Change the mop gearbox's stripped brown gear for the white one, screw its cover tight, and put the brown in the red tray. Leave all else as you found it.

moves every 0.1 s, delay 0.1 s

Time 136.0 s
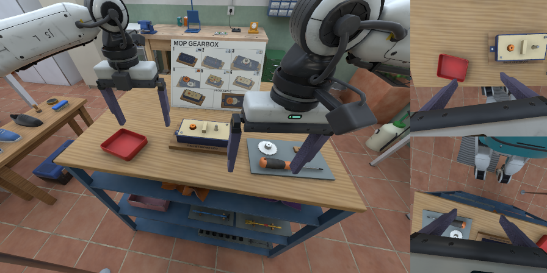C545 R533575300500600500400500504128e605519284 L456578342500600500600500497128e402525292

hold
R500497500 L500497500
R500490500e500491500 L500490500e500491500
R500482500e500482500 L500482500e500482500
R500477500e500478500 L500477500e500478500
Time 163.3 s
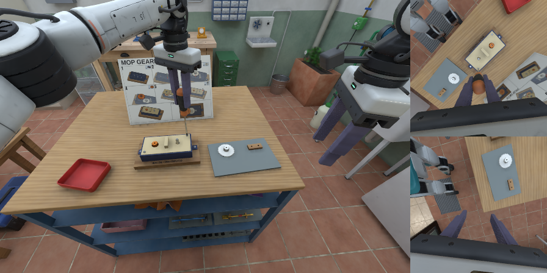C545 R572574312500600500531500595071e626527265 L482576365500600500405500531029e442520302

L500502500500441500500
L501502500500441500500
L501502500500441500500
L501502500500441500500
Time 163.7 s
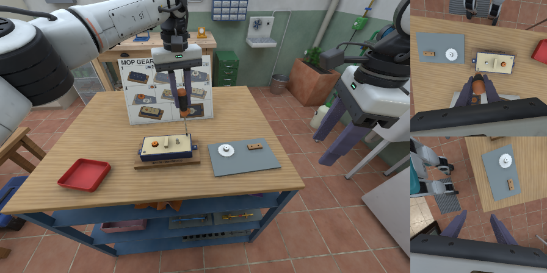C545 R572574312500600500531500595071e626527265 L482576364501600500416500445029e442520302

L501502500500442500500
L501502500500441500500
L501502501500441500500e503496500
L501502501500445500500
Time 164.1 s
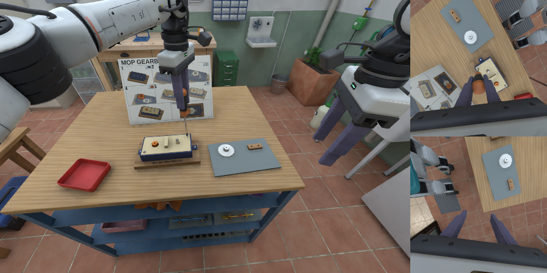C545 R572574312500600500531500595071e626527265 L483576364500600500478500402029e442519302

L501502500500466500500
L501502500500488500500
hold
hold
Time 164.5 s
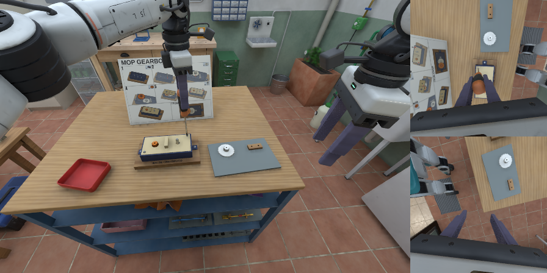C545 R572574312500600500531500595071e626527265 L483576364500600500530500405029e443518301

L500500500
L500498501500503500500
L500498500500524500500
L499499499500547500500
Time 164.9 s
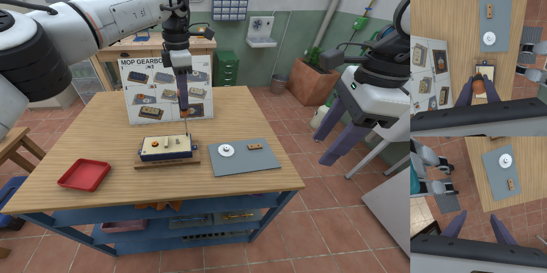C545 R572574312500600500531500595071e626527265 L483575364500600500514500401029e443518301

L499500499500556500500
L498499500500557500500
L498499501500558500500
L499500501500558500500
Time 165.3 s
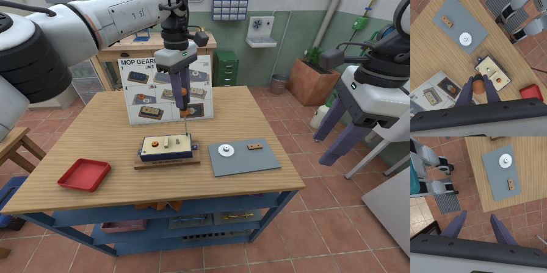C545 R572574312500600500531500595071e626527265 L482575364500600500433500425029e442519302

L499501501500558500500
L499500501501558500500
L499500501501557500500
L500500502500558500500
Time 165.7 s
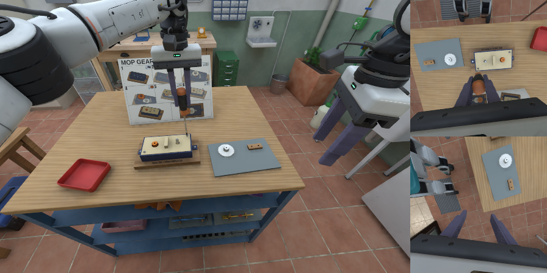C545 R572574312500600500531500595071e626527265 L482575365500600500400500504029e442520302

L500500502500558500500
L500500501501558501500
L501500501501558500500
L500500502500557500500
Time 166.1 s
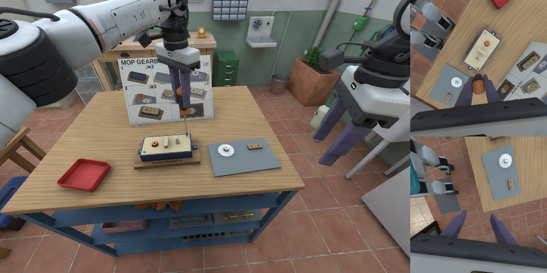C545 R572574312500600500531500595071e626527265 L482575365500600500441500580029e443520302

L501500502500558500500
L502500501501558500500
L502500501501558500500
L501500501500558500500
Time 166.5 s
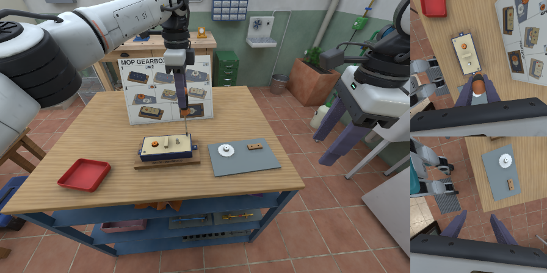C545 R572574312500600500531500595071e626527265 L483575366500600500525500597029e444521302

L502500501500558500500
L502500500500558500500
L502500499500558500500
L501500499500554499500
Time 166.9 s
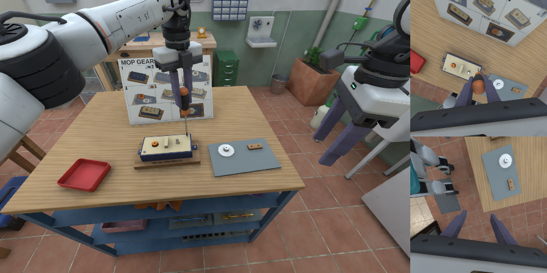C545 R572574312500600500531500595071e626527265 L483575365500600500591500542029e445521302

L500502500500533500500
L500504500500507500500
L500503501500477500500
L500502502500453499500
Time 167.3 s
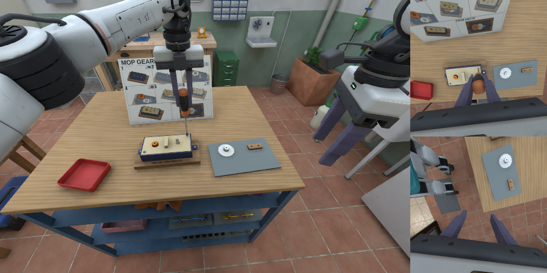C545 R572574312500600500531500595071e626527265 L483576365500600500596500528029e445522302

L499502502500443500500
L499502501501441500500
L499502501501441500500
L499502501501441500500
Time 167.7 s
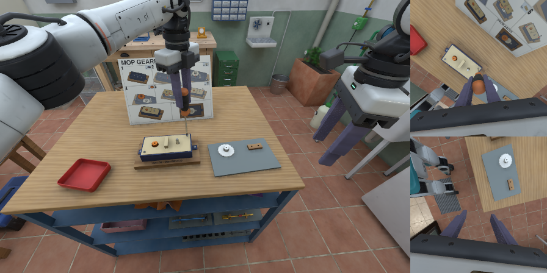C545 R572574312500600500531500595071e626527265 L483576365500600500540500592029e445522302

L499502501500441500500
L499502501500441500500
L499502500501441500500e494496500
L499502500501441500500
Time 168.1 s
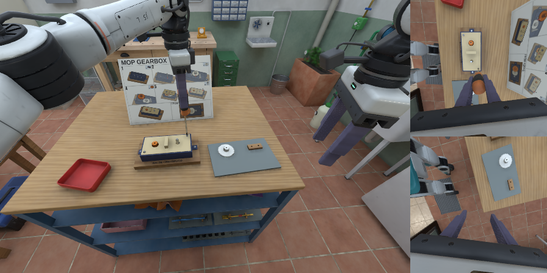C545 R572574312500600500531500595071e626527265 L482576365500600500454500589029e444521302

L498502500501441500500
L499502500500441500500
L500502500500441500500
L500502499500441501500
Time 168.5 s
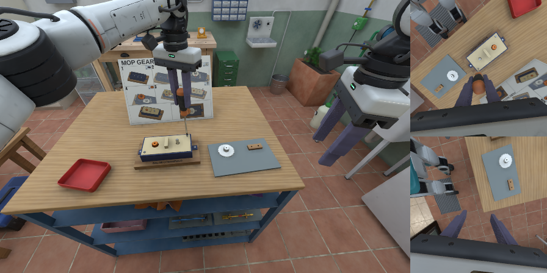C545 R572574312500600500531500595071e626527265 L482576365501600500402501520029e443520302

L500502499500441501500
L500502500500442500500
L500502500500442500500
L501502500500441500500
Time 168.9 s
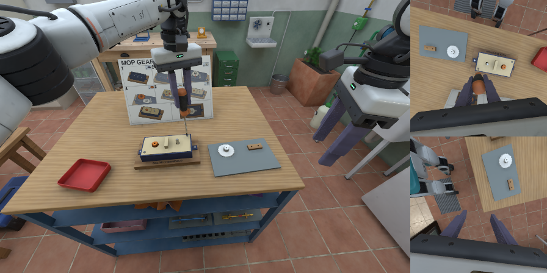C545 R572574312500600500531500595071e626527265 L482576364501600500422500437029e442520302

L501502500500441501500
L501502500500441500500
L501502500500441500500
L501502501500445500500
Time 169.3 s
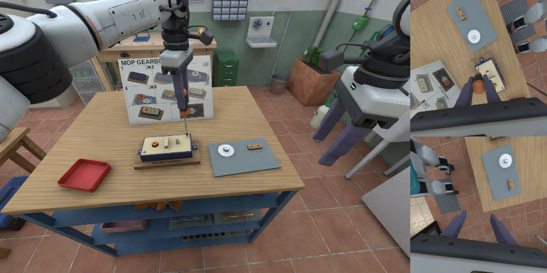C545 R572574312500600500531500595071e626527265 L483576364500600500501500400029e442519302

L501503501500466500500
L500503500500488500500
hold
hold
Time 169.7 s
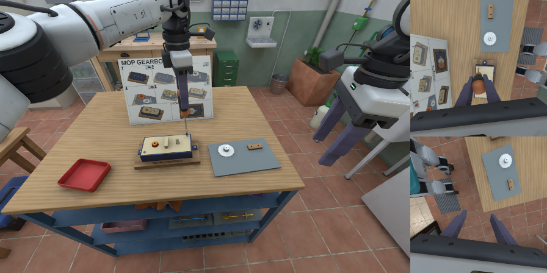C545 R572574312500600500531500595071e626527265 L483576364500600501530501405029e443519302

L500500501
L500498501499504500500
L500498500500524500500
L499499499501546500500
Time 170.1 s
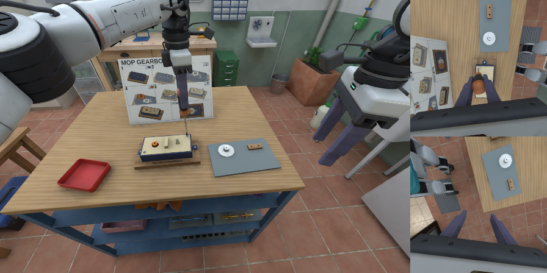C545 R572574312500600500531500595071e626527264 L483575364500600500523500403029e444519301

L498499499500556500500
L499500500499558500500
L499500501500558500500
L499500501501558500500
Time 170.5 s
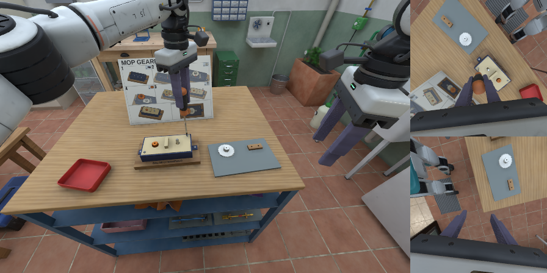C545 R572574312500600500531500595071e626527264 L482575364500600500433500425029e443519302

L499499501501558500500
L499500501500558500500
L499500501500558500500
L499500501500557500500
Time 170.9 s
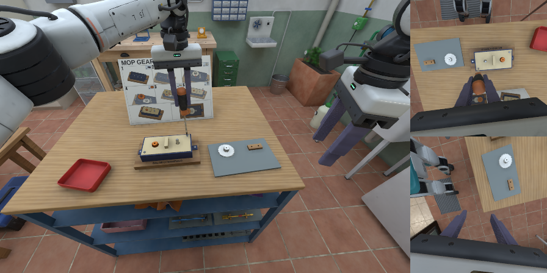C545 R572574312500600500531500595071e626527265 L482575365500600500400500505029e442520302

L500500501500557500500
L500500501500558500500
L501500502501558500500
L501500502501558500500
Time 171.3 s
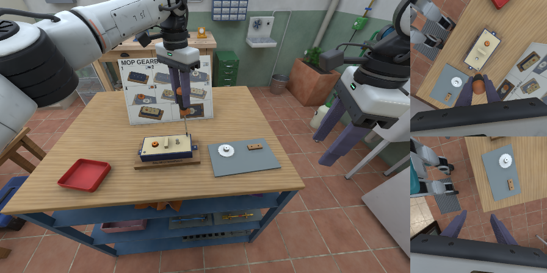C545 R572574312500600500531500595071e626527265 L482575365500600500440500580029e443521302

L501500501500558500500
L502500501500558500500
L501500501501558500500
L501500501501558500500
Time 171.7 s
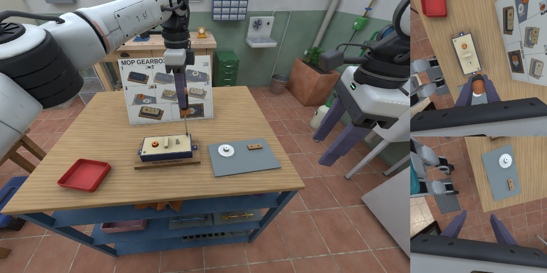C545 R572574312500600500531500595071e626527265 L482575365500600500525500597029e444521302

L501500501500558500500
L502500500500558500500
L502500500500558500500
L501500500500554500500
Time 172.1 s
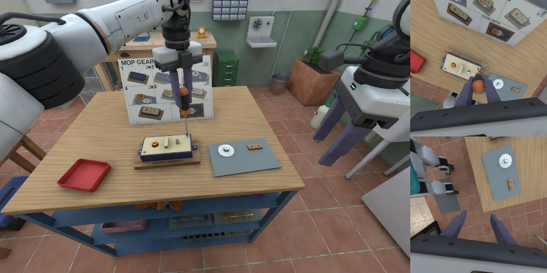C545 R572574312500600500531500595071e626527265 L483575365500600500591500542029e445522302

L501502500500533500500
L500504500501507500500
L500504501501477499500
L499503502500453499500
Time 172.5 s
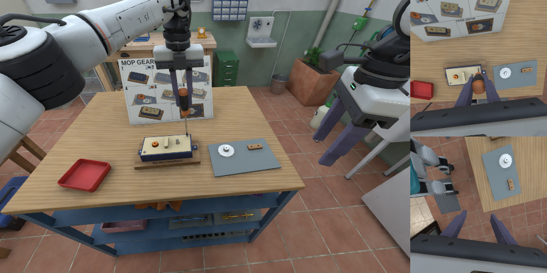C545 R572574312500600500531500595071e626527265 L483576365500600500596500529029e444522303

L499502502500443499500
L500502501500442500500
L499502501500441500500
L499502501501441500500
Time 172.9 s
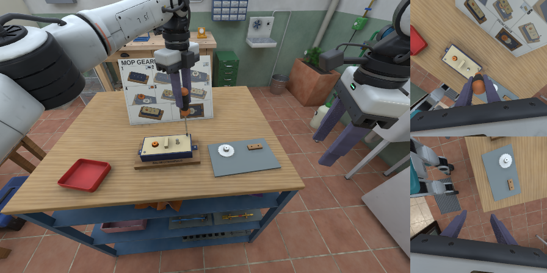C545 R572574312500600500531500595071e626527265 L483576366500600500540500592029e445522302

L499502501501441500500
L499502501501441499500e495497500
L499502501500441499500
L499502500500441500500
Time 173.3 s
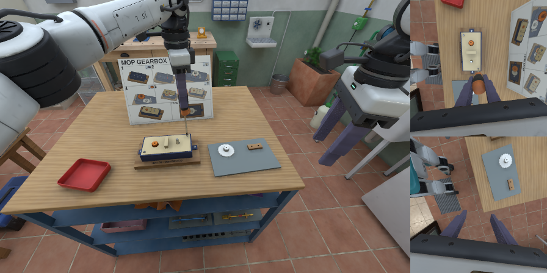C545 R572574312500600500531500595071e626527265 L482575365500600500454501589029e444520302

L500502500501441500500
L499502500501441500500
L499502500500441500500
L500502500500441500500
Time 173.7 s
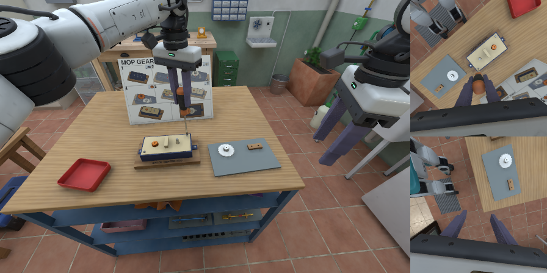C545 R572574312500600500531500595071e626527265 L482575365501600500402501520029e443520302

L500502500500441500500
L501502500500441500500
L501502500500441500500
L501502500500441501500
